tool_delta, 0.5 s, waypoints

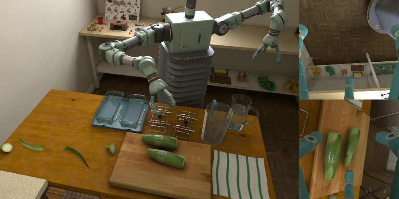R 90 771 845, 44 69 -57, -47 -37 -80, 100, tips 0 -58 146, 50 29 147, -50 29 147. L 736 728 1282, 0 100 0, -97 0 -24, 142, tips 0 82 147, 71 -41 147, -71 -41 147. Base. Camera 1031, 0 65 76, 100 0 0

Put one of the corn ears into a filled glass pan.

R481516526514464479501t500500500i500500500m500500500 L500500501500500500500
